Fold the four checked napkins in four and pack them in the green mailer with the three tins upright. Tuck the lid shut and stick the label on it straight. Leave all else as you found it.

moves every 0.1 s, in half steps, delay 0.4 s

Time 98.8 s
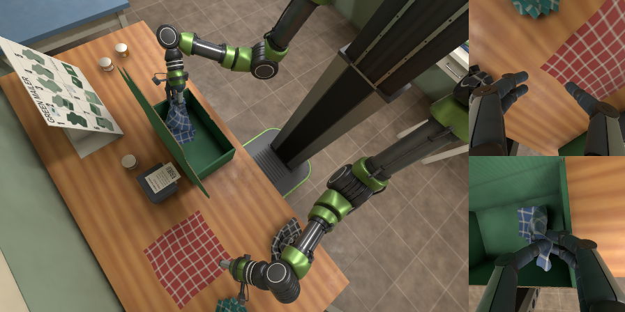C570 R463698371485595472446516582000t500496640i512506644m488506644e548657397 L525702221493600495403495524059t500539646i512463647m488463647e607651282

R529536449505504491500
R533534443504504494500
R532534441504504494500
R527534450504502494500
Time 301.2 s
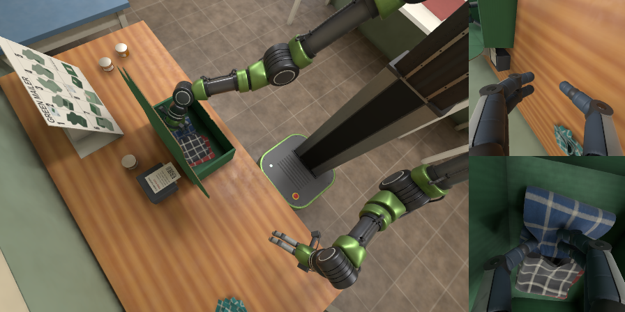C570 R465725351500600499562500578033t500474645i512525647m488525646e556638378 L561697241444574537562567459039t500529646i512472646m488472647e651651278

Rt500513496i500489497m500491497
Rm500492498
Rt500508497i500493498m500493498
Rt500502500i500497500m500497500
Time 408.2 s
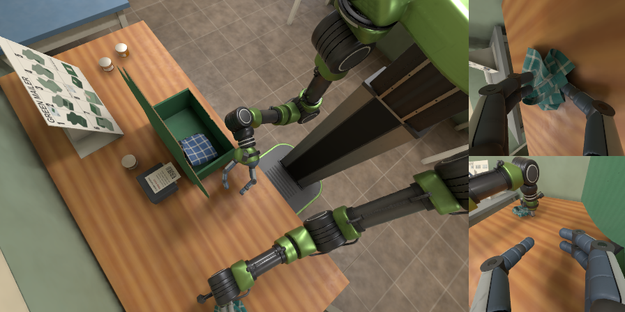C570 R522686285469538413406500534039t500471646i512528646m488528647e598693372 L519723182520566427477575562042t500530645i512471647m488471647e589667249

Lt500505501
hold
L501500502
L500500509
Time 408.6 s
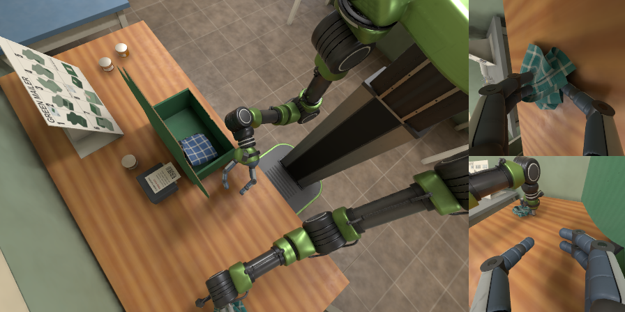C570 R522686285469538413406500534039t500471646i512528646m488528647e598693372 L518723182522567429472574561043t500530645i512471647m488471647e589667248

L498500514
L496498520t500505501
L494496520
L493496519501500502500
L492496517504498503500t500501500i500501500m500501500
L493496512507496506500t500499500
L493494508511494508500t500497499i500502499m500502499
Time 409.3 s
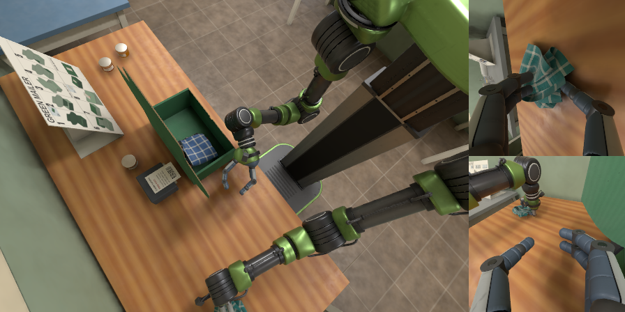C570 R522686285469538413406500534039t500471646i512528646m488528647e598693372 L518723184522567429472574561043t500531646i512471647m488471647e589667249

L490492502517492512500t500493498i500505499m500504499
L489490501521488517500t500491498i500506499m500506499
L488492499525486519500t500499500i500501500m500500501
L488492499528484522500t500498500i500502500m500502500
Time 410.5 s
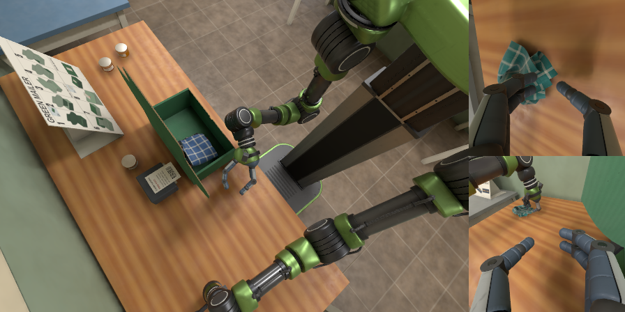C570 R522686285469538413406500534039t500471646i512528646m488528647e598693372 L512721187512590459445541573031t500524645i512477647m488476646e589663241

L495496498521488517500t500496499i500503499m500503499
L496498497517490512500t500501500i500500501m500499500
Lt500498500i500502500m500502500
Lt500500501i500500501m500501501
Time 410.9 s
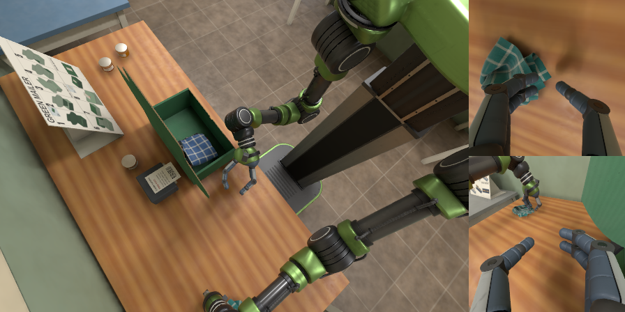C570 R522686285469538413406500534039t500471646i512528646m488528647e598693372 L509721186503597476434520572026t500522645i512479646m488479646e591662236

Lt500499500i500501499m500501500
Lt500500501i500500501m500501500
Li500500501m500501500
Lt500499501i500501501m500501501
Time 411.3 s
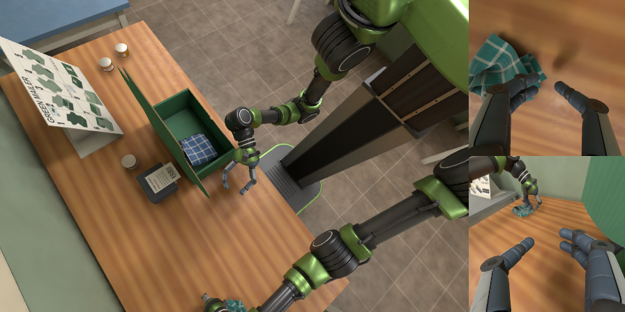C570 R522686285469538413406500534039t500471646i512528646m488528647e598693372 L508721186498599485429509570024t500520645i512480646m488479646e591661234

L505506496505490496500t500497499i500503499m500502500
L506514490511480490500t500498499i500502499m500502500
L507522486515472489500t500499500
L507524486515474489500
L505522491509482491500
L503518496505490496500
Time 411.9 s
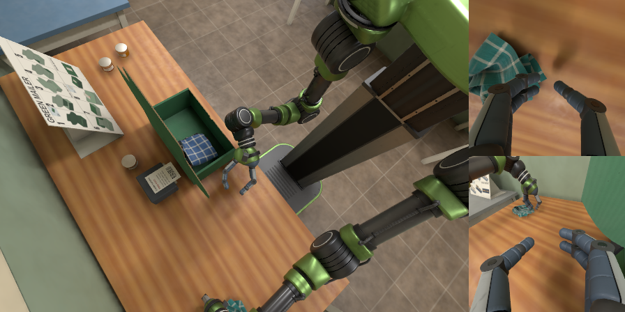C570 R522686285469538413406500534039t500471646i512528646m488528647e598693372 L509722186499599487427509568020t500519645i512482647m488481646e591659233

L503516501
L504514503
L503510501
L503508501
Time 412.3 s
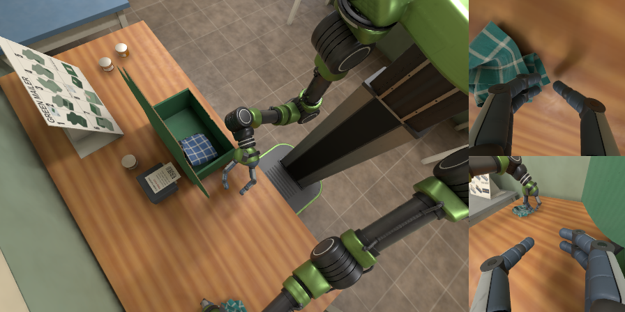C570 R522686285469538413406500534039t500471646i512528646m488528647e598693372 L509726183507600494419509559019t500518646i512483646m488483646e587652228

hold
hold
hold
L504506500497500495500t500502500
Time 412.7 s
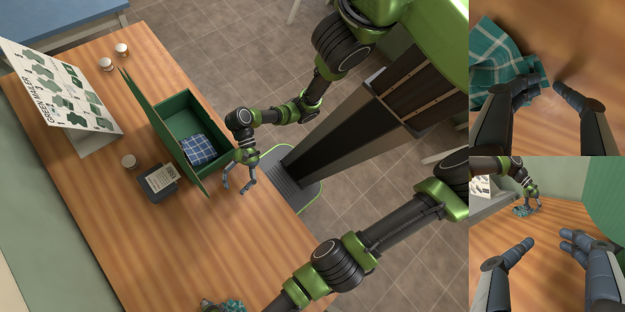C570 R522685285469538413406500534039t500471646i512528646m488528647e599693372 L509728184507600495419509558018t500518645i512483646m488483646e586650228

L503506501494500492500t500502501
L503506501493500490500t500503501
L504508503492500488500m500499500
L504508500493500490500t500499500i500502500m500502500
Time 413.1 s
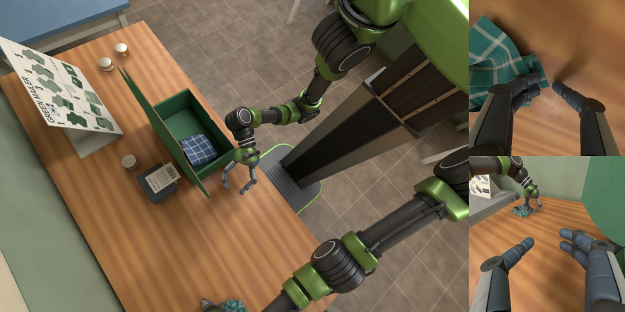C570 R522686285469538413406500534039t500471646i512528646m488528647e598693372 L509728184507600495419508558017t500517645i512483646m488483646e586650228

L506508499494500492500t500495498i500505498m500505498
L510508498495500494500t500491497i500508497m500508497
L513508498495500494500t500494498i500506498m500506498
L511504499495500494500t500495499i500505499m500505499
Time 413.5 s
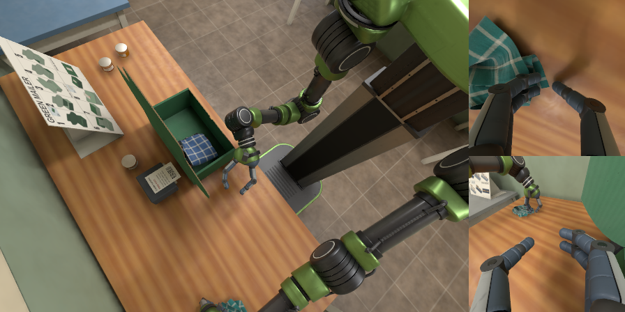C570 R522685285469538413406500534039t500471646i512528646m488528647e598693372 L509728184512599492419514557017t500517644i512483646m488482646e583645228

L509502500494500492500t500499500i500502500
L507500501493500490500t500497500i500503500m500503500
L509500500493500490500t500496499i500504499m500504499e471436490
L508498503494500492500i500504499e477448493
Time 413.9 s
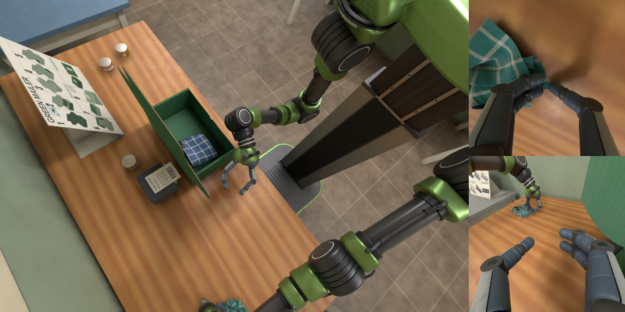C570 R522686285469538413406500534039t500471646i512528646m488528647e598693372 L509729183515598489420519557003t500509641i512490644m488489644e582645228

L508498503t500497500i500504499m500504499
L508498503496500497500
L508496503498500496500t500498500e503514505
Lt500497499i500504499m500504499e505522506
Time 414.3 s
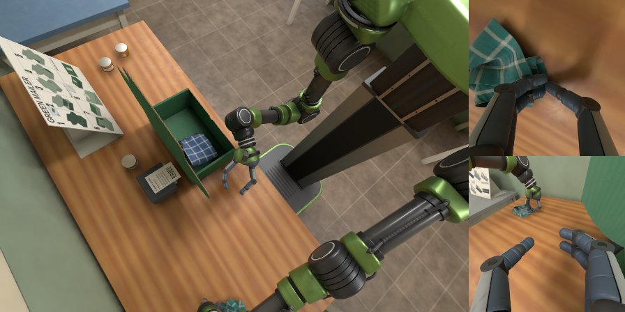C570 R522686285469538413406500534039t500471646i512528646m488528647e598693372 L510729183520597486421525556000t500505640i512493644m488493644e578637227

Lt500497499
L505496502497500499500
L506496504
L506496504497500499500t500497499e502510504
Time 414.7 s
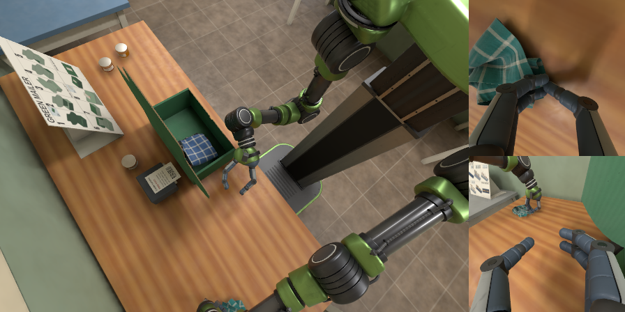C570 R522686285469538413406500534039t500471646i512528646m488528647e599693372 L511729183523596484422528555000t500504641i512494644m488494643e578637227

L506498504i500504499m500504499e497498499
Lt500497499e491482495
Lt500496499
hold
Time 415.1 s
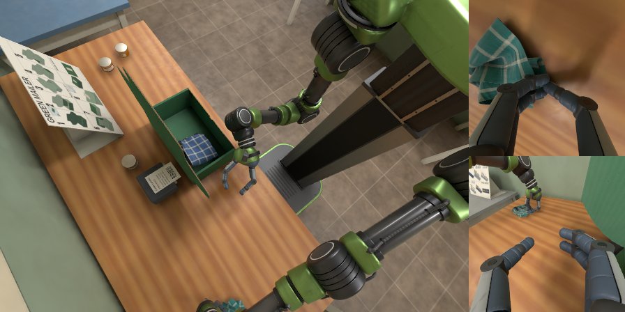C570 R522686285469538413406500534039t500471646i512528646m488528647e598693372 L511729183524596483422529555000t500504641i512495644m488495644e579641229

L504498503500500500500i500504498
Lt500496498i500505498m500505498e497498499
hold
hold
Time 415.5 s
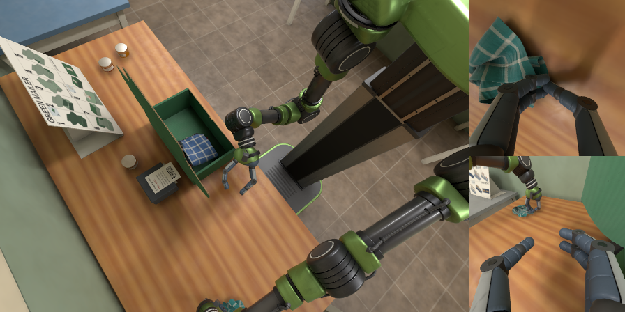C570 R522686285469538413406500534039t500471646i512528646m488528647e599692372 L511729183524596483422530555000t500503642i512495644m488495644e578639228

hold
L504492503500500504500
L507484506501500506500
L510478506501500511500
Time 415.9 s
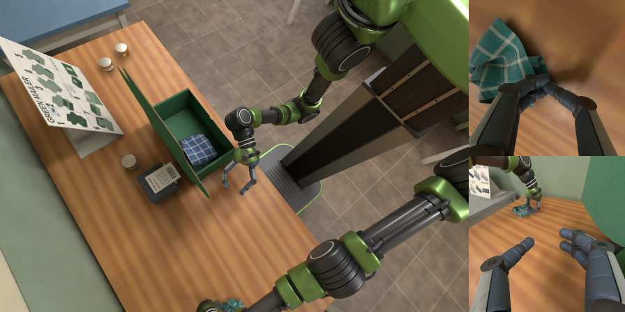C570 R522686285469538413406500534039t500471646i512528646m488528647e598693372 L511729183524596483422530555000t500503641i512496644m488495644e578639228

L512470507502500513500
L511472508502500513500t500505504i500499502m500498502
L508476507501500511500t500503504i500500502m500500502
L505484506t500502503m500501502
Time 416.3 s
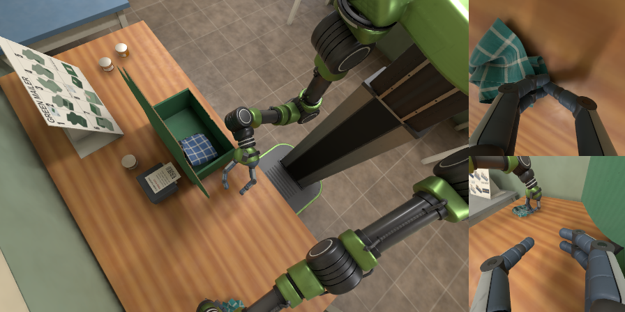C570 R522686285469538413406500534039t500471646i512528646m488528647e598693372 L511728183522596483421528555000t500503642i512496644m488496644e583649231

Lt500499500i500501500m500501500
Lt500493497i500506498m500505498
Lt500488494i500510496m500509496
Lt500490495i500509496
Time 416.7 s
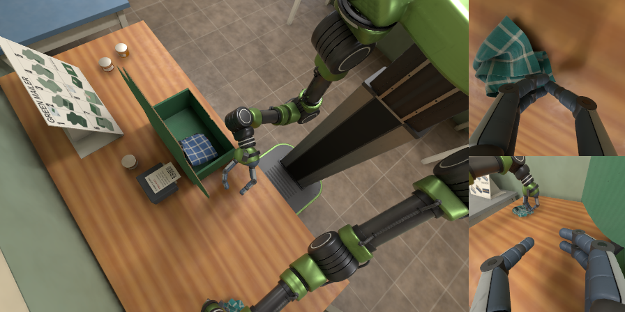C570 R522686285469538413406500534039t500471646i512528646m488528647e598693372 L512724184515597484420522555000t500506645i512495646m488494646e589658234

Lt500498499i500503499m500502499
L503498501497502499500t500500501i500501500m500501500
L504498498494510496500t500503500i500498500m500498500
L505496496489520492500t500507501i500493500m500494501
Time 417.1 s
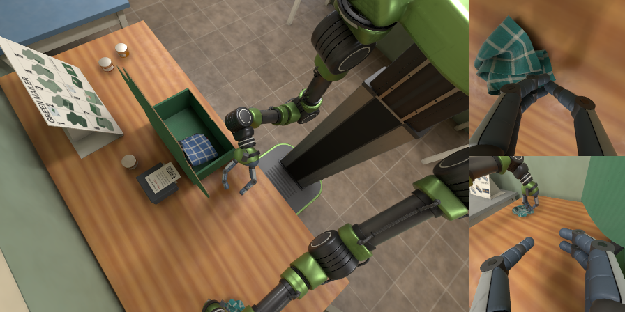C570 R522686285469538413406500534039t500471646i512528646m488528647e598693372 L513723184515598484420522555000t500503644i512497646m488497646e589658234

L505496491484528490500t500509501i500490501m500491501
L506496490481532487500t500507501i500493501m500493501
L508496489480536485500t500507500i500492500m500492500
L507496488478538486500t500505500m500494500
L507496488480538485500t500506500i500493500m500493500
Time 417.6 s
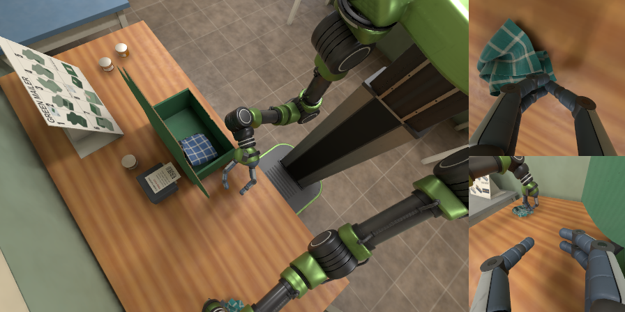C570 R522686285469538413406500534039t500471646i512528646m488528647e598693372 L513723183516596479424526560000t500508645i512493646m488493646e588658234

L507496488481534487500t500505500
L508496489483528488500t500506500i500494500m500494500
L506500490487524491500t500505500i500495500
L505504491490518494500
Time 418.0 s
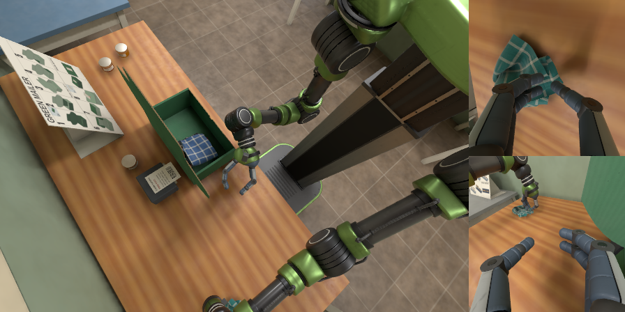C570 R522686285469538413406500534039t500471646i512528646m488528647e598693372 L514723181517592464440539570015t500516645i512485646m488485647e587658236

L505510491494514496500
L504516494496510497500m500499500
L505516496
L503514496
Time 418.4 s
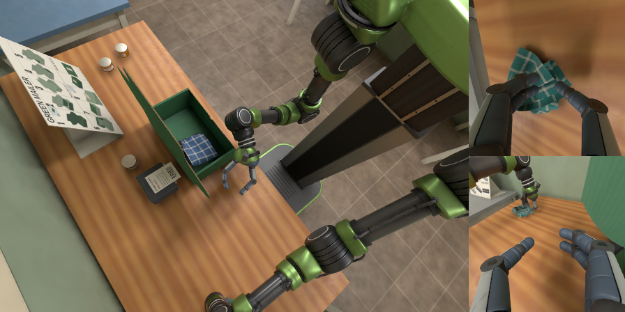C570 R522686285469538413406500534039t500471646i512528646m488528647e598693372 L515722179516587453455549575027t500523645i512479647m488479647e587659238

L502508499500502500500
L502504504
L502502508500504500500
L502502514500506500500
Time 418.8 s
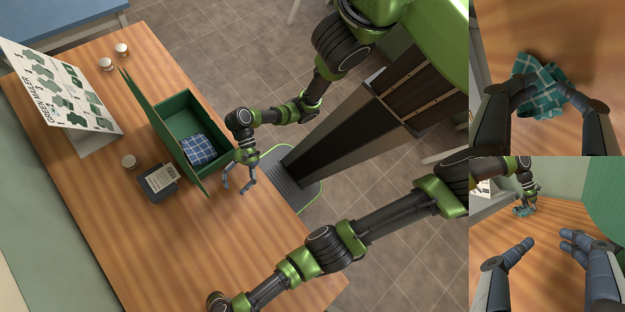C570 R522686285469538413406500534039t500471646i512528646m488528647e598693372 L515725177515585450460551576029t500524645i512477647m488478647e586658237

L503502521499508498500t500503501
L503502530499512498500
L506502535501514497500t500504501
L507502539501514497500
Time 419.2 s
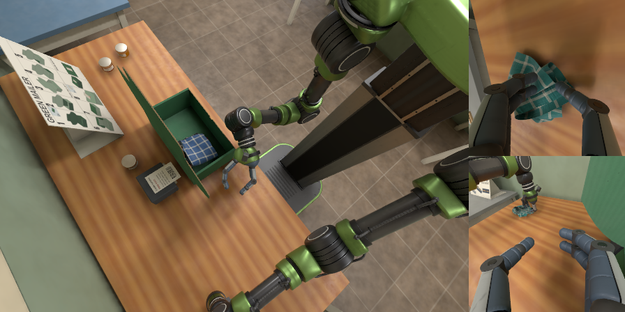C570 R522686285469538413406500534039t500471646i512528646m488528647e598693372 L515726178515585450461551577027t500522645i512477647m488478647e587659238

L509502538501514497500t500505501
L513502541501516497500
L516502543503518496500t500505502
L520502546503520496500t500505502
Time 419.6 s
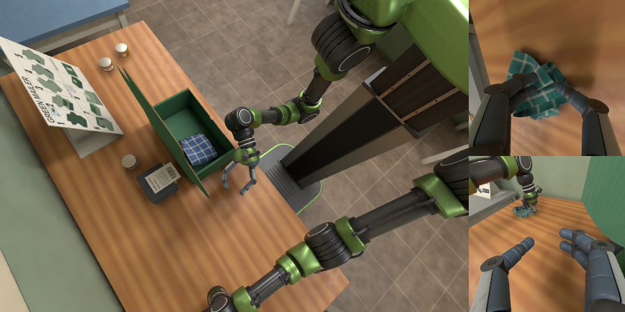C570 R522686285469538413406500534039t500471646i512528646m488528647e598693372 L515726182512585449467552579027t500522645i512477647m488478647e589663241

L525502548502520495500t500505502
L528504551502520495500t500506501
L529504553502522495500
L529504553503522496500
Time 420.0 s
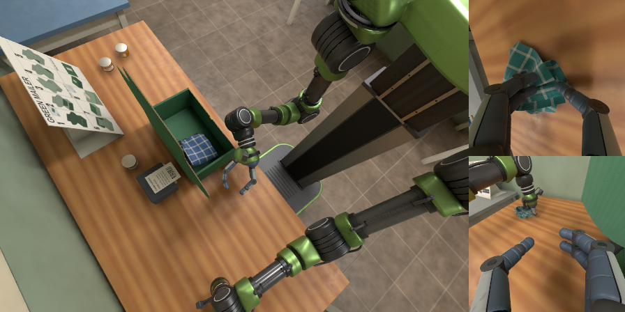C570 R522686285469538413406500534039t500471646i512528646m488528647e598693372 L516726188508585449475552582028t500522645i512477647m488478647e592668245

L529504553503522496500
L530504550503520496500t500506501
L529504548502520495500
L528504544500518496500
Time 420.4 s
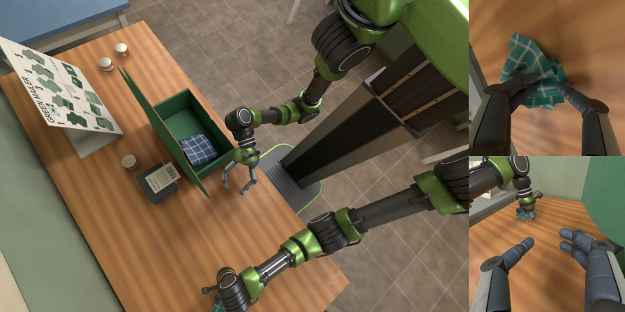C570 R522686285469538413406500534039t500471646i512528646m488528647e598693372 L520725196504586449486551585028t500523645i512477647m488478647e597674250

L525504539500516496500
L522504532501512497500t500506502
L516504525501510497500
hold
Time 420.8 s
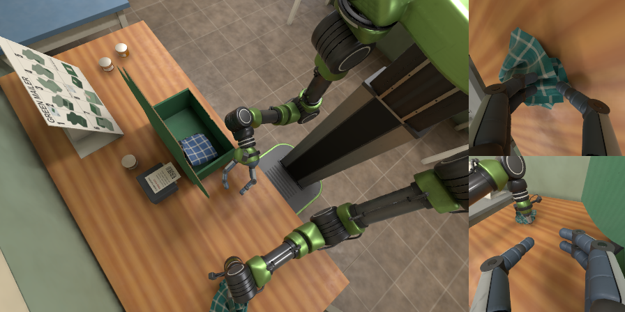C570 R522686285469538413406500534039t500471646i512528646m488528647e598693372 L524725204500586450497550586029t500523645i512477647m488478647e603679255

hold
hold
hold
L510502511502504499500t500507502
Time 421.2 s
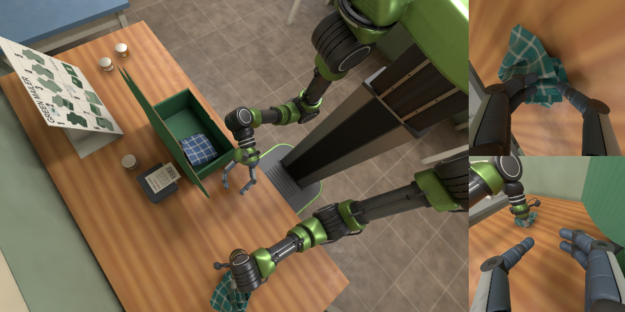C570 R522686285469538413406500534039t500471646i512528646m488528647e598693372 L527725209497586450504550586029t500523645i512477647m488478647e606681257

L516502519502508499500
L519500526500512500500t500508501
L519502526500512500500t500507501
L516502519
L510502511
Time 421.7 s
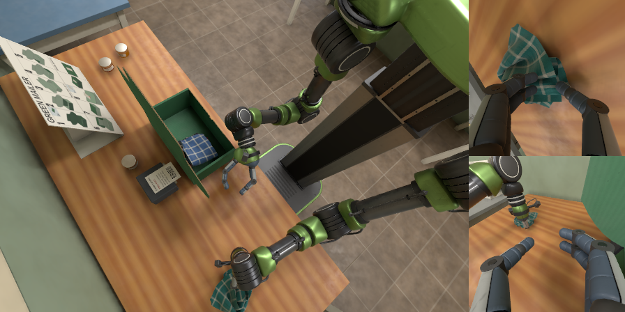C570 R522686285469538413406500534039t500471646i512528646m488528647e598693372 L527725210497587450506550586029t500523646i512477647m488478647e607682258

hold
Lt500505501
Lt500504501
hold
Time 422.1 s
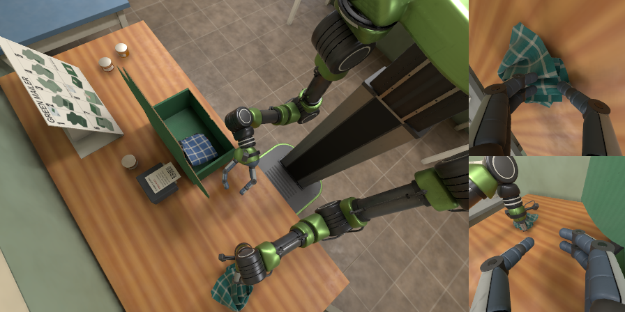C570 R522686285469538413406500534039t500471646i512528646m488528647e598693372 L530725214493587450511550586031t500525646i512477647m488478647e610684260

L504504503
Lt500503501
Re503488501 Le503490501
Re505480502 L503504501e503482501
R503502501e508470503 Lt500503500e504474503
Re509466505 Le504470503
Re509460505 L503504501e505466502
R500500500e509456505 Le505460502
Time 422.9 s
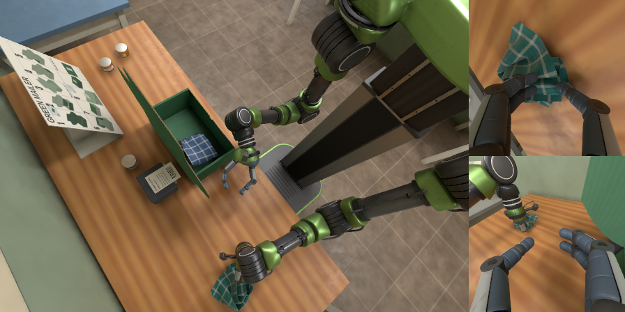C570 R522685285469538413406500534039t500471646i512528646m488528647e599691372 L530725214493587450511550586030t500524646i512477647m488478647e610683260

Re509450505 Le504454503
Re508446503 Le503450501
Re508444503 Lt500502501e503448501
R503500501e506444504 Le501446502
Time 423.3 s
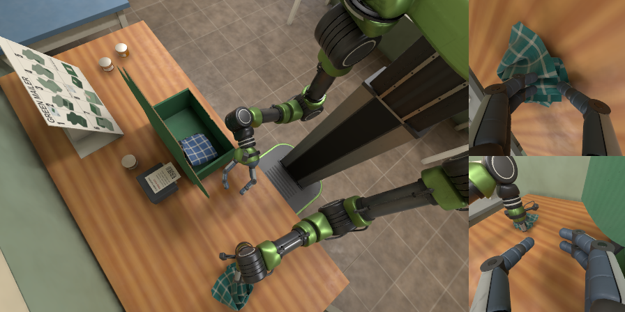C570 R522686285469538413406500534039t500471646i512528646m488528647e600685373 L530725214494587451511550586030t500524645i512477647m488478647e611677260

Re505444502 Le500446500
Re504444503 Le497444499
Re503444501 Le497444499
Re500446500 Le495442498
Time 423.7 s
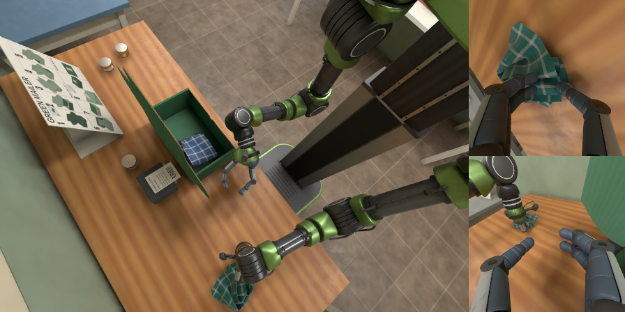C570 R522686285469537413406500534039t500471646i512528646m488528647e602676373 L530725214494587451511550586030t500524645i512477647m488478647e611669260

Re500446500 Lt500503501e494442496
Re497448499 Le492444497
Re497452499 Le492448497
Re497460499 Le492454497
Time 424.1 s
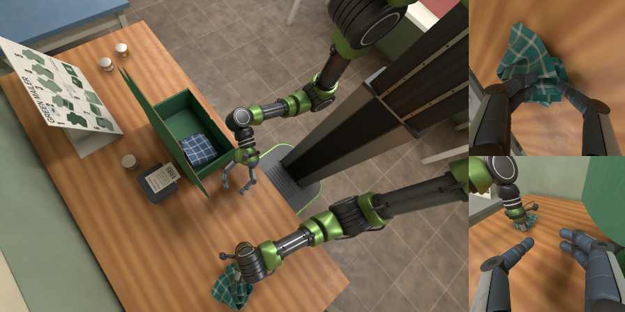C570 R522686285469537413406500534039t500471646i512528646m488528647e603667374 L530725214494587451511550586029t500524645i512477647m488478647e611660260

R502498499e497466499 Le492460497
R502496499e497472499 L502500499e492468497
Re497480499 Le495476498
hold
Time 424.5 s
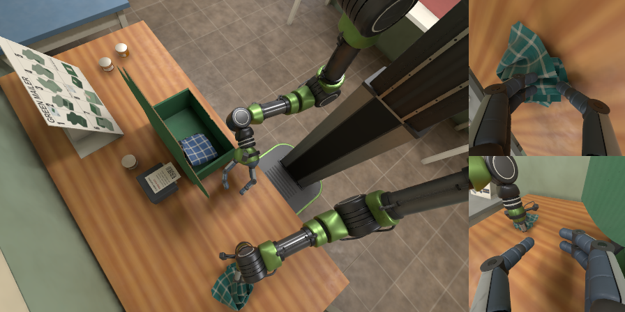C570 R522686285469537413406500534039t500471646i512528646m488528647e602659374 L530725214494587451511550586029t500523645i512477647m488478647e609651260

hold
hold
L503500501
L509500505500504500500
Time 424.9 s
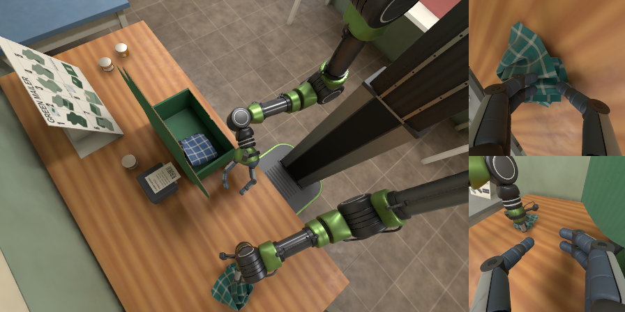C570 R522686285469538413406500534039t500471646i512528646m488528647e602655373 L530725214494587451511550586029t500523645i512477647m488478647e608646259

L513502509498508501500
L518502514498512501500
L518502516500512500500t500504502
hold
hold
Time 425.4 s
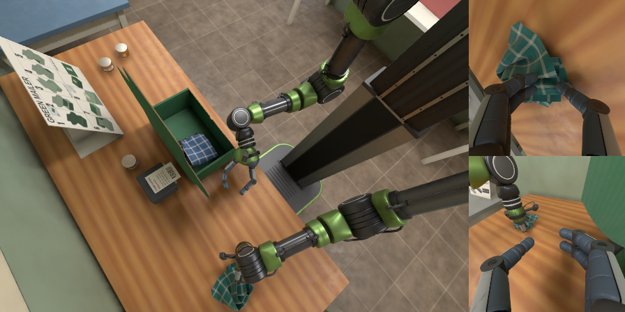C570 R522686285469538413406500534039t500471646i512528646m488528647e602655373 L530725214493587451512550586029t500523645i512477647m488478647e610647260

Lt500506501
hold
Lt500507501
hold
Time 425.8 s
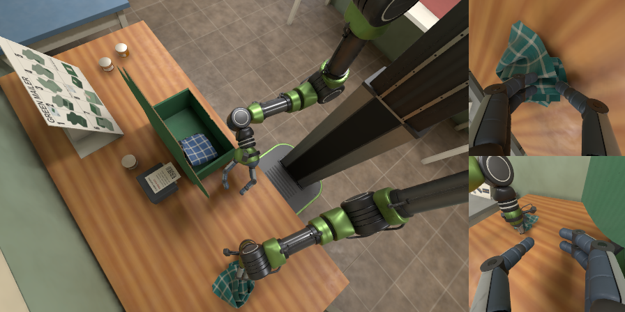C570 R522685285469538413406500534039t500471646i512528646m488528647e602655373 L532726216490587451517550585027t500522646i512477647m488478647e613648261

Lt500507501 B496500500
Lt500507501 B484500500
R504498503 B468500500
Lt500509502 B454500500
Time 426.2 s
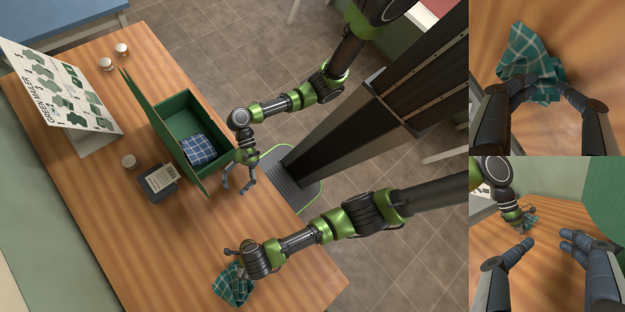C570 R522686285469538413406500534039t500471646i512528646m488528647e602655373 L532726216490587451517550585028t500522645i512477647m488478647e613648261

Lt500510503 B446500499
Lt500510503 B444500499
Lt500509502 B449500500
L496506497499500498500t500507501 B460500500
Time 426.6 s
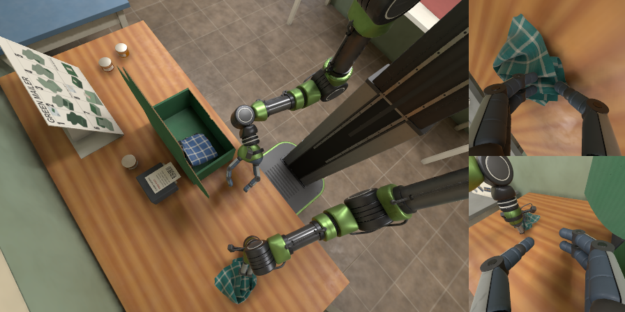C570 R531686291469538413406501534039t500471646i512528646m488528647e612655381 L540726223490587452517549585027t500521644i512477647m488478647e622649268

Lt500505501 B475500500
hold
Lt500503501
Lt500503500
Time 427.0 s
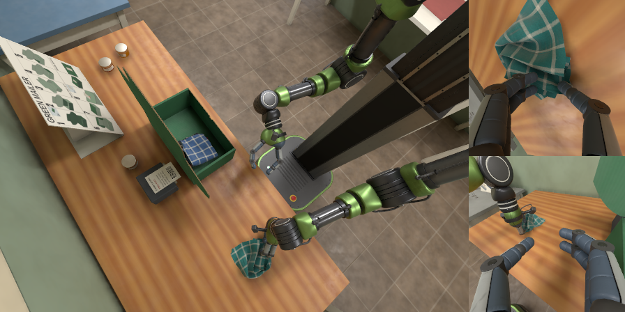C570 R550685305468537413406500534039t500471646i512528646m488528647e628655393 L560725237489586451517550585032t500527646i512477647m488478647e639648281

hold
Lt500505501
hold
hold
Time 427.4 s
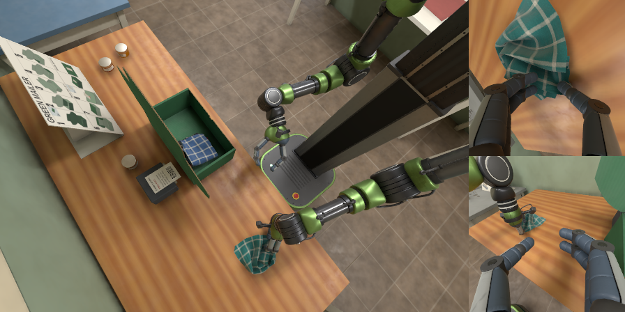C570 R550686306468538413406500534039t500471646i512528646m488528647e630655394 L560725238490587451517550585030t500524646i512477647m488478647e640648282

hold
hold
hold
hold
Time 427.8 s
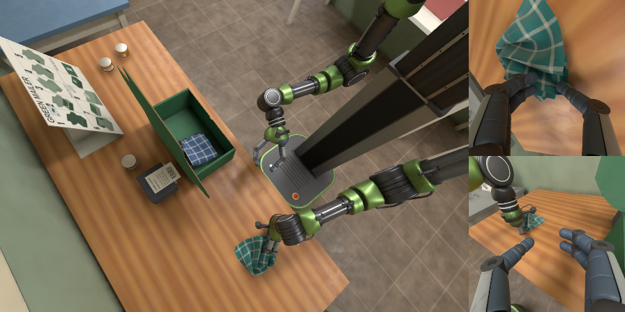C570 R551685306468538413406500534039t500471646i512528646m488528647e630655395 L561725238490587451517550585029t500524645i512477647m488478647e640648282

L512498507500502500500
L523500516500504500500
L535500528500506500500t500505502
L545502534500508500500
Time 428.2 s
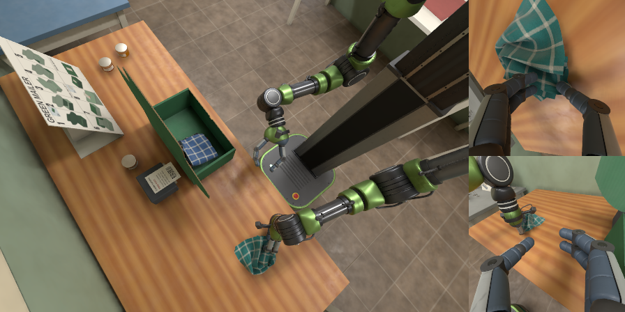C570 R550686306468538413406500534039t500471646i512528646m488528647e630655395 L560725238490587451517550585029t500524645i512477647m488478647e641648282

L551502538500510500500
L554502539500510500500
L553502537500510500500
L550502536500510500500
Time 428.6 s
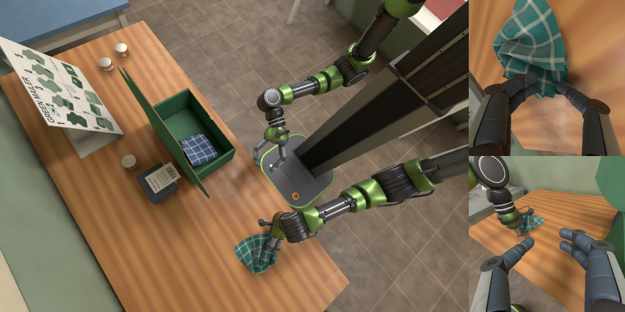C570 R550686306468538413406500534039t500471646i512528646m488528647e630655395 L565725241489587452520550584030t500524646i512477647m488478647e646651285

L552504535497510499500t500505501
L553504537497510499500
L557502535497510499500
L559502536498510501500t500506501
